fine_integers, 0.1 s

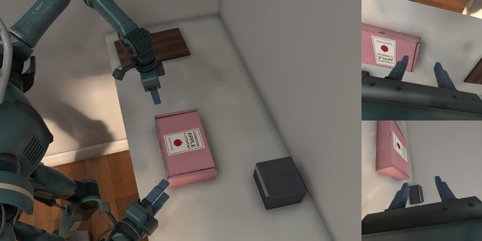R 433 -188 999, 75 66 -4, 4 3 100, 59. L 466 137 1021, 14 0 -99, -1 100 0, 60. Base. Camera 388 -658 1932, 12 59 -80, 98 -21 -1
43264,-18815,99906,7999,17617,16870,5946,46586,13717,102069,-133,30017,-16,6044,0,0,0

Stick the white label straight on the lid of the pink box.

done
